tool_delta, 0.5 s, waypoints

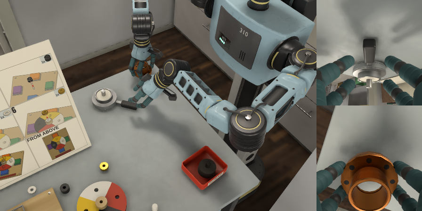R -47 896 935, 0 100 0, -52 0 -86, 59, tips 19 -38 131, 19 38 131, -19 38 131, -19 -38 131. L -60 875 768, -59 79 17, -28 0 -96, 39, tips 19 28 131, 19 -27 131, -19 -28 131, -19 28 131. Camera 945, 1 77 64, 100 -2 0

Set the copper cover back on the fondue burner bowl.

R466612450500500500485t500529494i501454482m500454481r500545482 L503500533500500500499t500499500i500500500m500501500r500500500
